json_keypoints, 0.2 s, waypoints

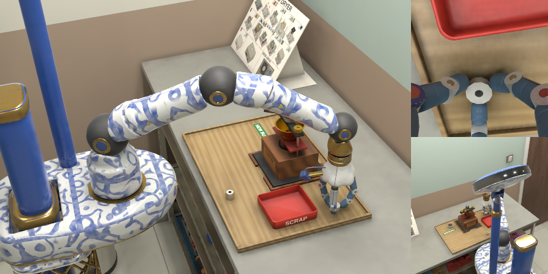R 613 -222 29, 0 0 -100, 60 80 0, 26, tips 0 -21 147, 18 10 147, -18 10 147. Base. Camera -11 -1308 1115, 20 80 -57, 96 -28 -6
{"arm": {"points": [612.7, -221.9, 148.6, 598.8, -240.0, 28.6, 626.4, -203.6, 28.6], "thumb": [0.0, -21.4, 147.2], "index": [18.0, 10.1, 146.9], "middle": [-18.1, 10.1, 147.1]}, "base": [0.0, 0.0, 0.000]}

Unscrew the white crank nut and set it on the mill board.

{"arm": {"points": [611.7, -221.4, 165.9, 594.1, -244.2, 45.9, 629.1, -198.4, 45.9], "thumb": [0.0, -29.3, 146.7], "index": [24.9, 14.1, 146.3], "middle": [-25.1, 14.6, 146.6]}, "base": [0.1, 0.0, 0.000]}
